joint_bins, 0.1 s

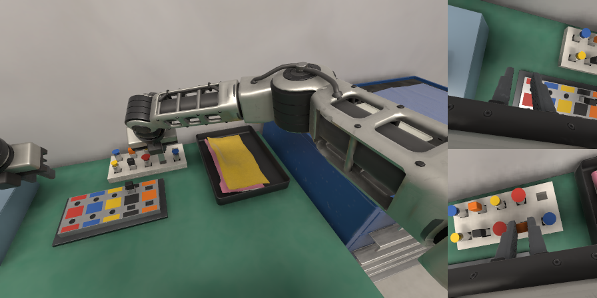R joints 89 6 -104 67 62 -64 -105, 617 -9 86, 54 -3 -84, -5 -100 0, 17. L joints 110 48 -124 99 -105 49 55, 562 254 121, 50 -2 -87, -5 -100 0, 28. Torso joints 403. Base. Head -20 40. Camera 120 -29 466, 72 -26 -64, -34 -94 0

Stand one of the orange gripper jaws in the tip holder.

131 129 126 141 127 124 139 0 128 128 128 128 128 128 128 64 129 128 128 128 128 128
